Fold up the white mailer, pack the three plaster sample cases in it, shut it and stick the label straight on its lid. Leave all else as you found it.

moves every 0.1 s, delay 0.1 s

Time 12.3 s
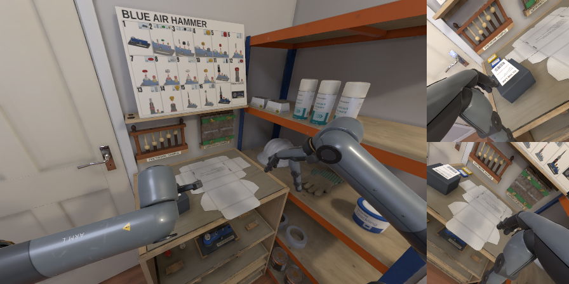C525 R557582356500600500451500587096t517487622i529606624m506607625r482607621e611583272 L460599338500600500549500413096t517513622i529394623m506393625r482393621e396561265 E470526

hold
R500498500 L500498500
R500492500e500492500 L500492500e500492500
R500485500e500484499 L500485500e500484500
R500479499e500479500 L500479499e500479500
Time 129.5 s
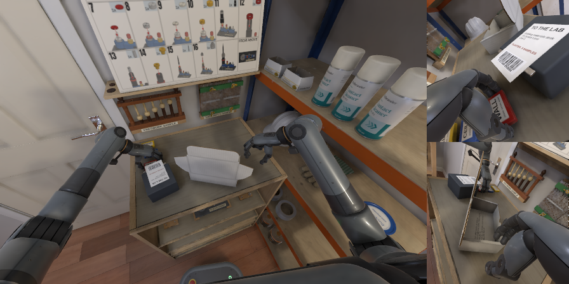C546 R540623347488598487418497556044t517516623i526577624m506577624r487540567e593608264 L420655363502600495408500462069t517494624i528409625m506410624r487460567e400598272 E493547

Lt500499500i499505500m500500501
Lt501486500m500506500r500500499
Lt501474498i499509500m500511499r500500497
R500500500 Lt502467496i499513500m500515498
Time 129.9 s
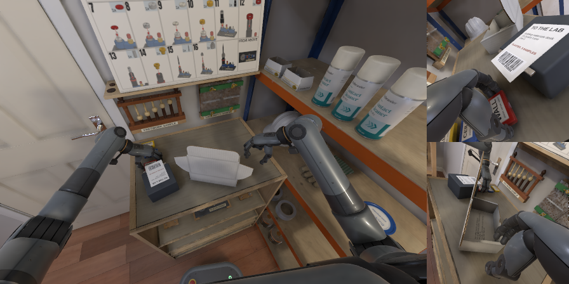C546 R540623347488598487418497556044t517516623i526577624m506577624r487540567e593608264 L420655363502600495408500462066t517493624i527411625m506410624r487460566e400598272 E493547

Lt502472496m500514498r500500497
Lt502475497r500500497
Lt502477497i499513500m500512499r500500497
Lt502480498i499512500m500511499r500500497
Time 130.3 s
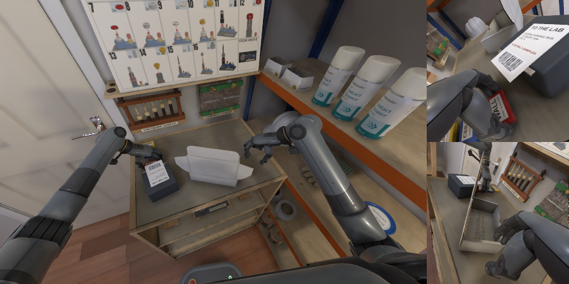C546 R540623347488598487418497556044t517516623i526577624m506577624r487540567e593608264 L420655363502600495408500462064t516491624i527411625m506410624r487460562e400598272 E493547

Lt502482498i499511500m500510499r500500497
Lt502484498i499510500m500509499
Lt502485499i499509500r500499498
Li499508500
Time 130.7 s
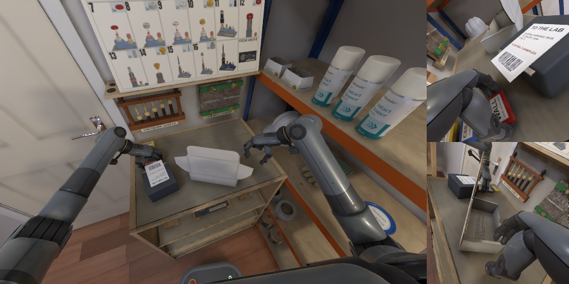C546 R540623347488598487418497556044t517516623i526577624m506577624r487540567e593608263 L420655363502600495408500462065t516492623i527411625m506411624r487460559e400598272 E493547

L499493502t502486500m500508500r500499499
L499480506r500499499
L501467511m500507500r500499499
L502460513t501483499m500508499r500499499
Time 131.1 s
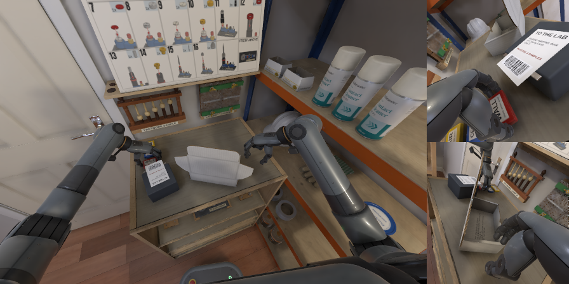C546 R540623347488598487418497556044t517516623i526577624m506577624r487540567e594608263 L420649365502600495408500462065t517493624i527411624m506411625r487458557e400597273 E493547

L513462512499504500500t501481498i499509500m500509499r500499499
L531470510498510500500t501480498
L547480507498514500500
L557487505498517499500t501481498
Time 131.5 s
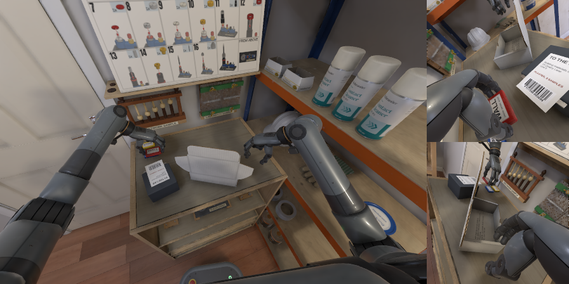C546 R540623347488598487418497556044t517516623i526577624m506577624r487540567e594608264 L429634370501600493404499471065t517492624i527411624m506411625r486457556e402592280 E493547

L562491502498518499500t501483499m500508499
L563493499498517500500i499508500e526492522
L562495495499515500500t501484499
L561497491499513499500t501485499m500507499
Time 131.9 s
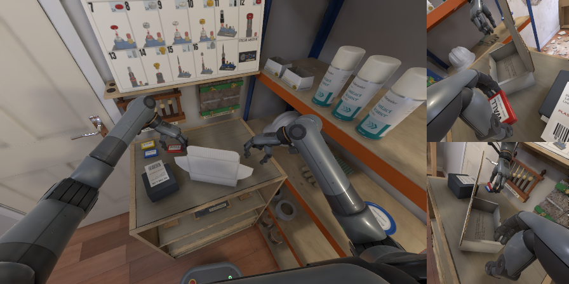C546 R540623347488598487418497556044t517516623i526577624m506577624r487540567e593608263 L456631370499599490400499497065t517493623i527411624m506411624r486457556e412589290 E493547

L561499487498512499500i500507500
L560500484499510500500
L558503482499508500500
L555509481499508499500
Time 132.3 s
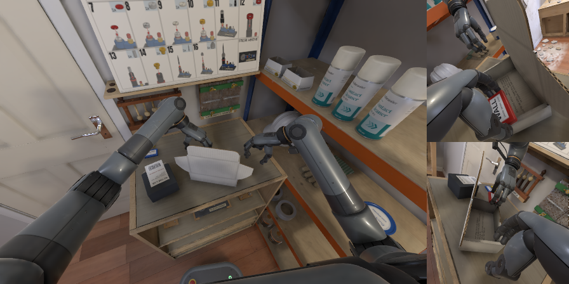C546 R540623347488598487418497556044t517516623i526577624m506577624r487540567e593608263 L483630363498599488401499514065t517493623i527411624m506411624r486457556e424589295 E493547

L542520485499506499500
L522533492500503499500
L507539497
L501536500
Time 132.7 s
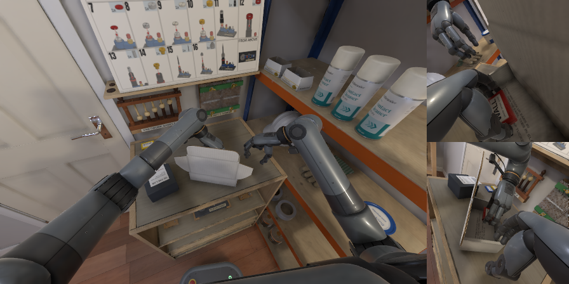C546 R540623347488598487418497556044t517516623i526577624m506577624r487540567e593608264 L498641358497599487402500521065t517492623i527411624m506411624r486457556e434591295 E493547

L499528500
L500521499
L500513500
hold
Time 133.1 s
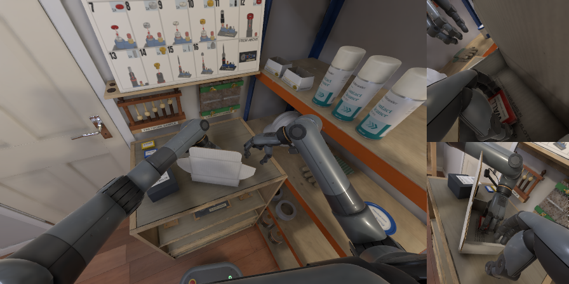C546 R540623347488598487418497556044t517516623i526577624m506577624r487540567e593608263 L498653358498599487402501521065t517492623i527411624m506411624r486457556e438593294 E493547

L500500500
hold
hold
Lt500493500i500504500m500504500
L500499500t500501500i500501500m500501500
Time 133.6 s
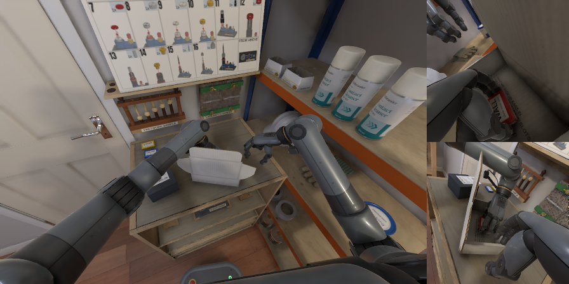C546 R540623347488598487418497556044t517516623i526577624m506577624r487540567e593608263 L498654358498599488402501521065t517493623i527411624m506411624r486457556e439593294 E493547

L500498500i500499500m500499500
L500496500t500501500i500498500m500498500
L498484501t500501500i500497500m500497500
L496470502t500502500i500497500m500497500
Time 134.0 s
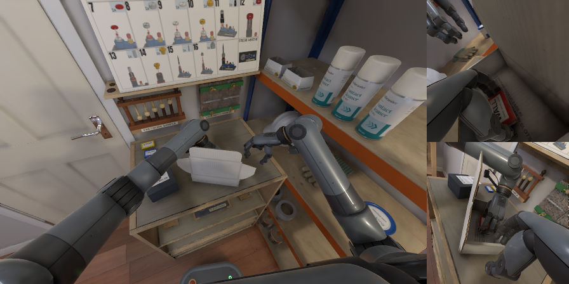C546 R540623347488598487418497556044t517516623i526577624m506577624r487540567e593608263 L498652358498599488402500521069t517495623i528409624m506409624r486457556e438593294 E493547

L494459502500499501500t500506500i500496500m500495500r500501504
L490455504500497501500i500498500m500498500r500501505
L472466512500489500500r500501505
L455482520500480500500t500501500r500501505
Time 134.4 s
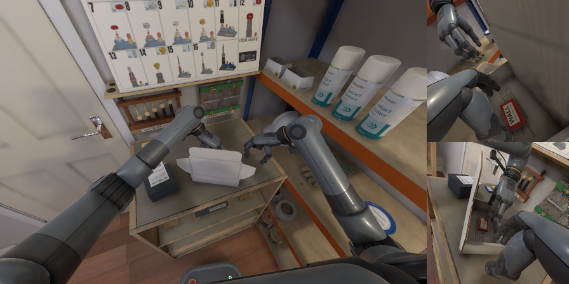C546 R540623347488598487418497556044t517516623i526577624m506577624r487540567e593608264 L494634360498599489401500517078t517500623i528406624m506405624r487458560e433591295 E493547

L445493524500474501500r500501505
L442497525500472501500r500501504
L442500523501470501500e470502486
L445502520501468501500r500500501
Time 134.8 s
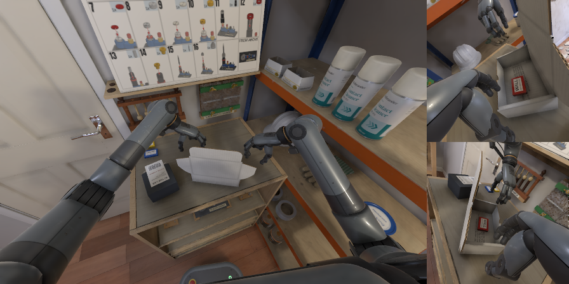C546 R540623347488598487418497556044t517516623i526577624m506577624r487540567e594608263 L470631371501599488403499477078t517501623i528406624m506406624r487460566e420592291 E493547

L451503515501467501500r500500501
L456505510501467502500
L461507506501466502500
L465508504501466502500
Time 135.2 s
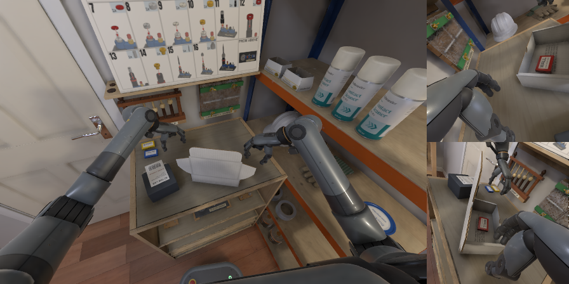C546 R540623347488598487418497556044t517516623i526577624m506577624r487540567e593608263 L449633377505599491426497432078t517501623i528406624m506406624r487460567e409596282 E493547

L468509502501467502500
L469508501501466501500
L469508501501466501500
L469509502501467502500
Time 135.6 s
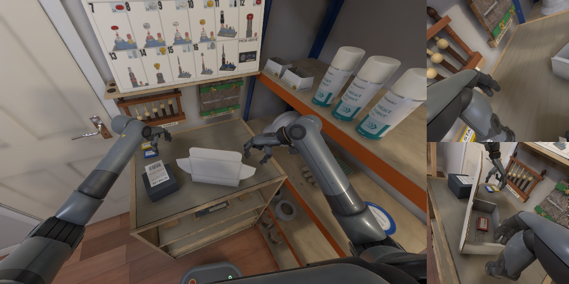C546 R540623347488598487418497556044t517516623i526577624m506577624r487540567e593608263 L434636378507600496470498405078t517501623i528406624m506406624r487460567e405602272 E493547

L469509502501467502500
L470508502501467502500
L475507501501472502500
L481507500500479501500
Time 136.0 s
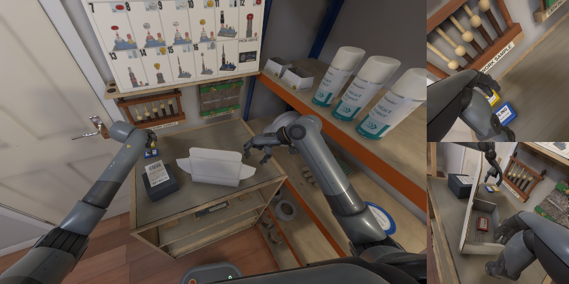C546 R540623347488598487418497556044t517516623i526577624m506577624r487540567e593608263 L420640379506600500519499402078t517501623i528406624m506406624r487460567e408606267 E493547

L490504500500488501500
hold
L500500500
hold
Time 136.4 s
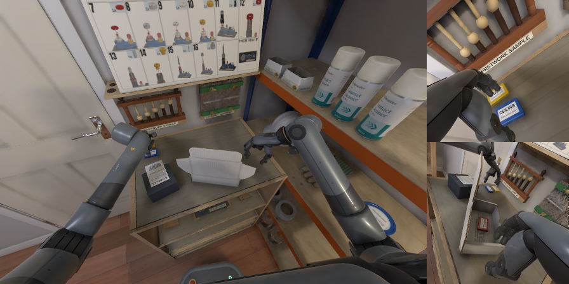C546 R540623347488598487418497556044t517516623i526577624m506577624r487540567e593608263 L416641380505600502534500406078t517501623i528406624m506406624r487460567e410608267 E493547

hold
hold
hold
L501499500
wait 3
L500509502500502500500t500494500i499506500m500505500
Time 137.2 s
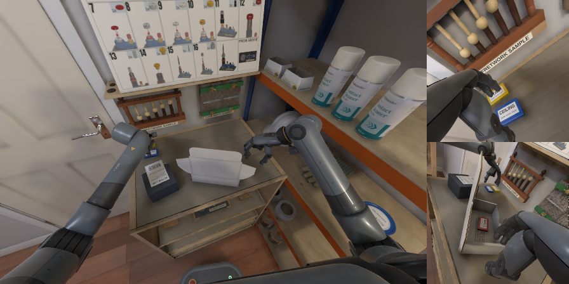C546 R540623347488598487418497556044t517516623i526577624m506577624r487540567e593608263 L417641380505600501534500406078t517501623i528406624m506406624r487460567e410608267 E493547

L499518504500505500500
L499521504500505500500t500494500i499506500m500505500
L499520504500504500500t500495500i499506500m500505500
L500516502500503500500t500495500m500505500
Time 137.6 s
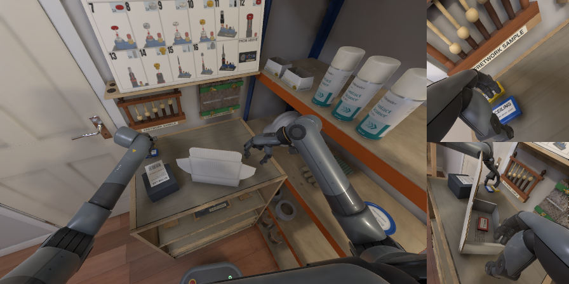C546 R540623347488598487418497556044t517516623i526577624m506577624r487540567e593608263 L416648381505600501528500404067t517495623i527412624m506411624r487460567e410608268 E493547

L500512500i500502500m500502500
L500511499t500489500i500505500m500505500r500500498
L500510500t500499500i500500501m500502500r500501500
L500507500m500501500r500500501
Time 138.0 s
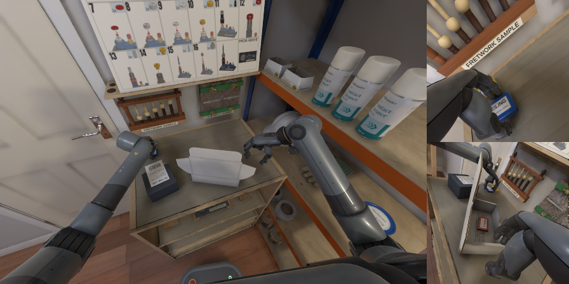C546 R540623347488598487418497556044t517516623i526577624m506577624r487540567e593608263 L416654382505600501526500403053t517487624i527418624m506416624r487460566e411608268 E493547

Li500498500r500500501
hold
hold
Lt500497500i500502500m500502501
Lt500494500i499508500m500508500
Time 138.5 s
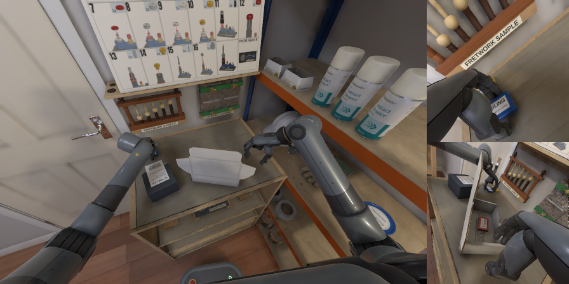C546 R540623347488598487418497556044t517516623i526577624m506577624r487540567e593608264 L416655382504600501526500403057t517490623i527416625m506417624r487460567e412608268 E493547

L500501500i499511500m500510500
Lt500495500i500505500m500505500
Lt500496500i500504500m500504500
Lt500495500m500502500
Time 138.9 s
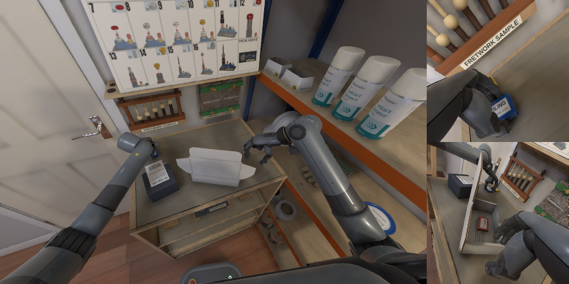C546 R540623347488598487418497556044t517516623i526577624m506577624r487540567e593608263 L416655382505600501526500403044t517485624i526424625m506424624r487460567e412608268 E493547

Lt501483497i499509498m500508498r500500497
Lt502471493i499515497m500513496
Lt503472493m500513496r500500497
Li499516497m500514497r500500497
Lt503476495i499514497m500513497r500500497
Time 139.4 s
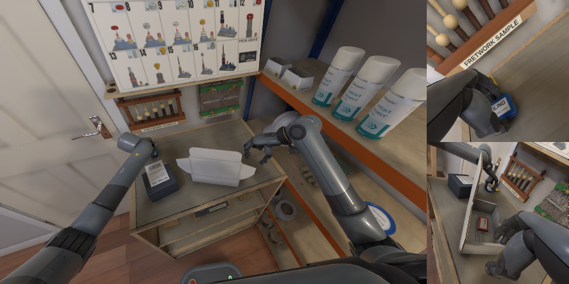C546 R540623347488598487418497556044t517516623i526577624m506577624r487540567e593608263 L416655382505600501526500403040t516482623i526426625m506425624r487460564e412608268 E493547

Lt503479495i499513497m500512497r500500497
L500498500t502482497i499511498m500510498r500500497
L500486500t502485497i499509498m500508498
L501471500500501500500t502486498i499508499m500507499r500499497
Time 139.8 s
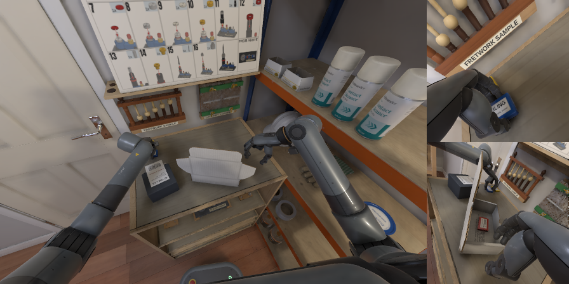C546 R540623347488598487418497556044t517516623i526577624m506577624r487540567e593608263 L416655382505600501526500403040t516483623i526426625m506426624r487460560e412608268 E493547

L506462498500505499500t502487498i499507499m500506498
L513461496500511499500t501488498
L526471493499521499500r500499499
L538483490499530499500
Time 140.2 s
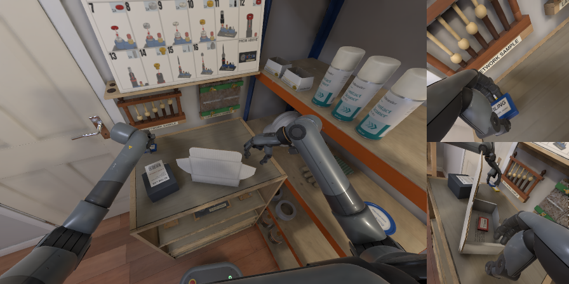C546 R540623347488598487418497556044t517516623i526577624m506577624r487540567e593608263 L419640381505600501518500402041t517483623i526426625m506426624r487459557e409606268 E493547

L542489488499534499500t501485498i499508499r500499499
L543491488498534499500t501484498m500507499r500499499
L544491488498534498500t501483497i499509498m500507498
L545491488499534498500
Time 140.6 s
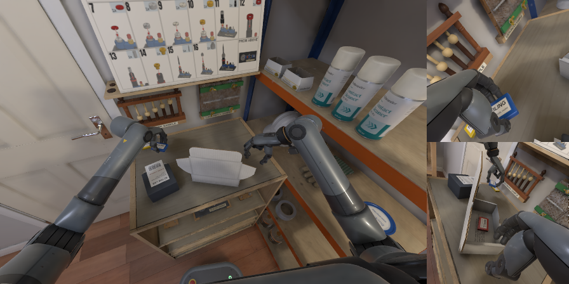C546 R540623347488598487418497556044t517516623i526577624m506577624r487540567e593608263 L437634376505600496470498405041t517484623i526426625m506426624r486458556e406604270 E493547

L546493487499534498500t501485498i499508498
L547495487498534498500
L549497486498534498500
L550498486499534498500
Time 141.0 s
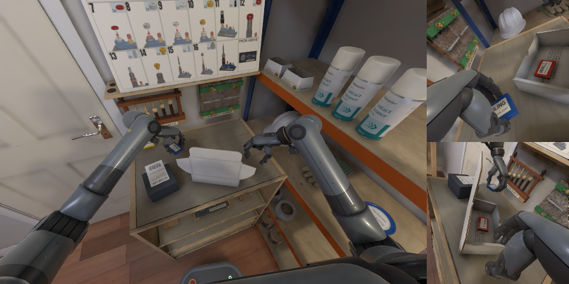C546 R540623347488598487418497556044t517516623i526577624m506577624r487540567e593608263 L457631370504600492427497432041t516484624i526426624m506426624r486457556e408600277 E493547

L551500486499534498500t502483497
L552501486499534498500
L553502485499534499500
L551505485499532499500
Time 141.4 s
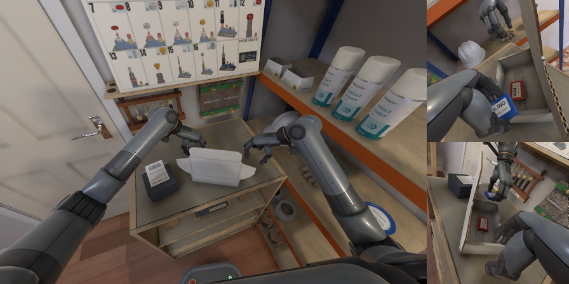C546 R540623347488598487418497556044t517516623i526577624m506577624r487540567e593608263 L479631363501599489402499478041t517484623i526426624m506426624r486457556e417596287 E493547

L539518489499525499500
L524532493499516499500
L511535496500507499500
L502531499
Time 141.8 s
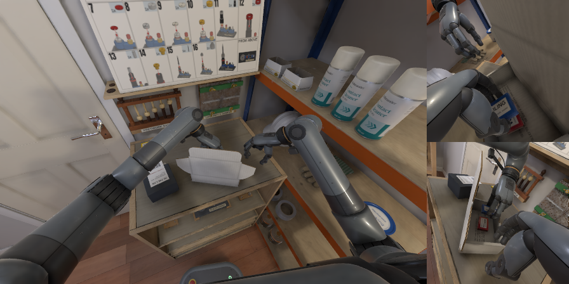C546 R540623347488598487418497556044t517516623i526577624m506577624r487540567e593608263 L496639358497599487401500517041t517483623i526426624m506426624r486457556e431592294 E493547

L499524499
L499517499
L500509500
hold
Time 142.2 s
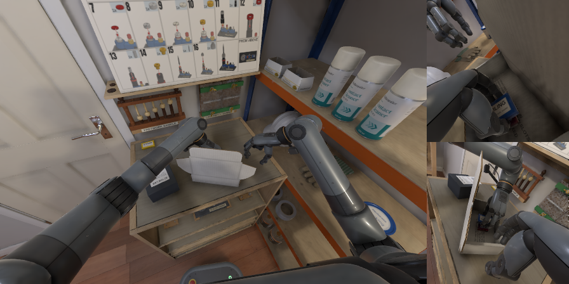C546 R540623347488598487418497556044t517516623i526577624m506577624r487540567e593608263 L497650358498599488402500518041t517483623i526426624m506426624r486457556e435594293 E493547

L500500500
hold
Lt501487498i500507499m500506499
Lt500496500i500502500m500502500
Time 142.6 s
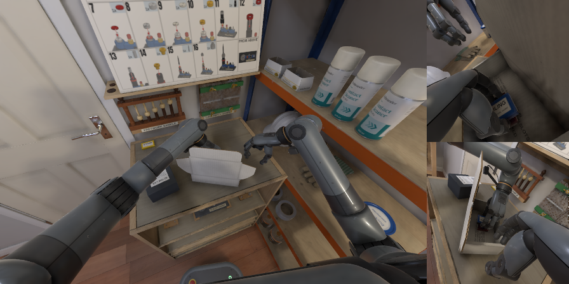C546 R540623347488598487418497556044t517516623i526577624m506577624r487540567e593608263 L497651358498599488402500518041t517483623i526426624m506426624r486457556e435594293 E493547

L500499500t500501500i500499500m500499500
Lt500501500i500499500m500499500
L500496500t500502500i500498500m500498500
L500484500t500502500i500498500m500498500
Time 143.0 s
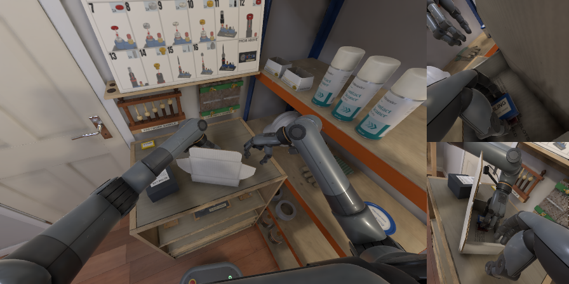C546 R540623347488598487418497556044t517516623i526577624m506577624r487540567e593608263 L497650358498599488402500518044t517485624i526425625m506424624r486457556e435594293 E493547

L499470501t500505500i501494500m500494500r500501502
L493461504500497500500t500510500i501489500m500489500r500501505
L484460508500493500500t500514500i501485500m500485500r500502508
L467473517500486501500t500516500i502483500m500483500
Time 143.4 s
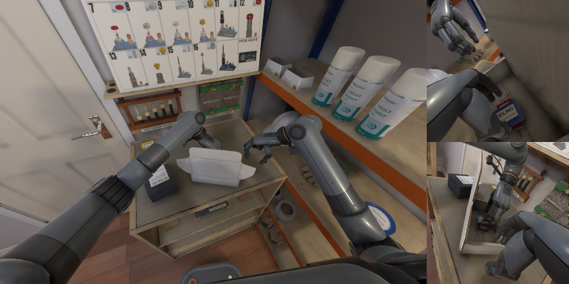C546 R540623347488598487418497556044t517516623i526577624m506577624r487540567e593608263 L496639359498599488401500516055t517490624i527418625m506418625r487458558e431592294 E493547

L451489525500479501500t500516499i501486500m500482500r500501505
L444497529500476500500i501491500
L443499529500475501500r500500502
L443500527501473501500i500496499
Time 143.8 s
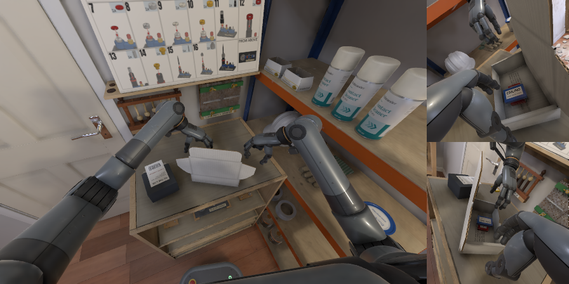C546 R540623347488598487418497556044t517516623i526577624m506577624r487540567e593608263 L477631368501599488401499488095t516510623i529399625m506397625r487460565e421591292 E493547

L444502524501470501500r500500501
L448505519501468502500
L453507515501467502500
L459508510501466502500
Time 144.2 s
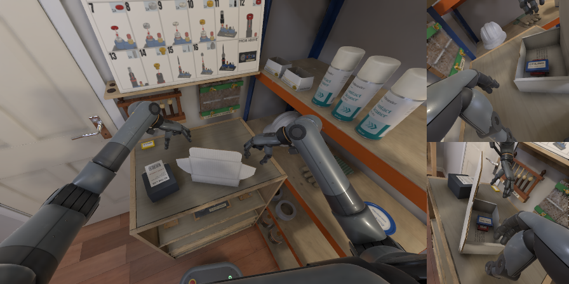C546 R540623347488598487418497556044t517516623i526577624m506577624r487540567e593608263 L453632379504599490416498445096t516511623i529396624m506395625r487460567e411592287 E493547

L463509507502466502500
L465510505502466502500
L466511505501466501500
L466511505501466501500
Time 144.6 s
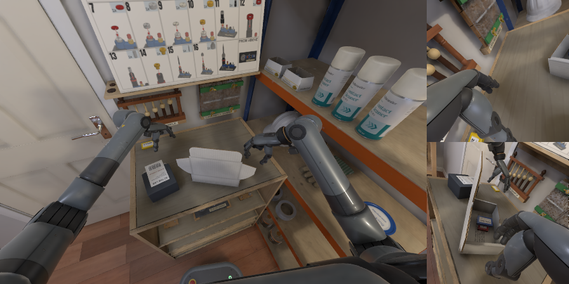C546 R540623347488598487418497556044t517516623i526577624m506577624r487540567e593608263 L435636383506600494455497411096t516511623i529395624m506395625r487460567e406597278 E493547

L466511505501466502500
L466511505501467502500
L468511505501468502500
L473509504501472502500
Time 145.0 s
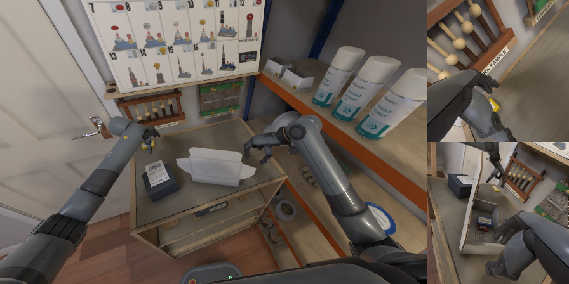C546 R540623347488598487418497556044t517516623i526577624m506577624r487540567e593608263 L420640386507600499505498400096t516511623i529395624m506395625r487460567e407602274 E493547

L480507503500479502500
L489504502500488501500
hold
hold
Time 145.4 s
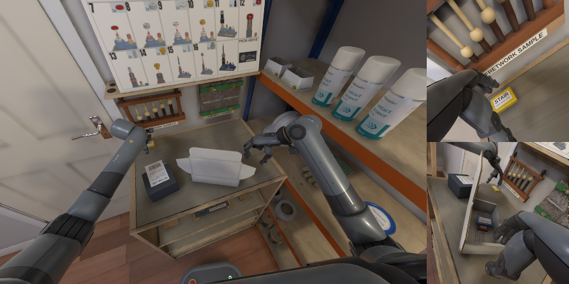C546 R540623347488598487418497556044t517516623i526577624m506577624r487540567e593608263 L410643388505600501537499407096t516511623i529395624m506395625r487460567e410603274 E493547

hold
hold
L499510504500499500500
L498518508500498500500
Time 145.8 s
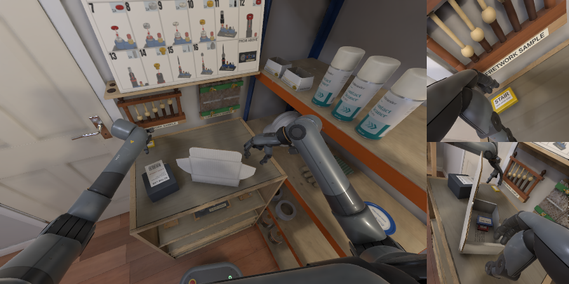C546 R540623347488598487418497556044t517516623i526577624m506577624r487540567e593608263 L410644388505600502537500407096t516511623i529395624m506395625r487460567e410603274 E493547

L498520509500498500500
L498517508500498501500
L499515504
L499512501
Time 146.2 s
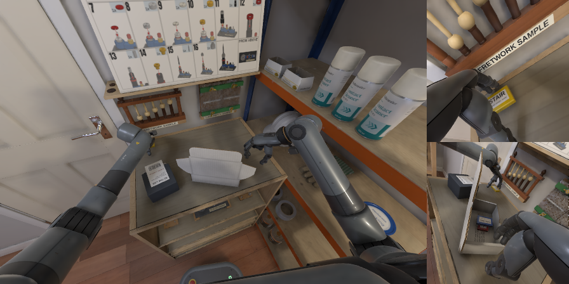C546 R540623347488598487418497557044t517516623i526577624m506577624r487540567e593608263 L409652391505600501540499408096t516511623i529395624m506395625r487460567e414602277 E493547

L500506500
hold
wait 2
L500501500t500491501i499505501m500505500
L500502500t500485501i499511501m500511500
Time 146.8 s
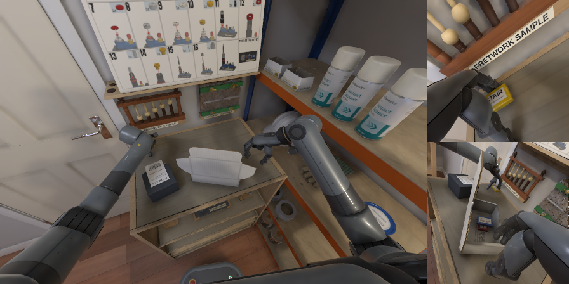C546 R540623347488598487418497556044t517516623i526577624m506577624r487540567e593608263 L409655392504600502540500408096t516511623i529395624m506395625r487460567e415603278 E493547

Lt500486500i499512500m500512500
Lt500489500i499511500m500512500
Lt500489500i499510500m500512500
Lt500486500i499512500m500512500
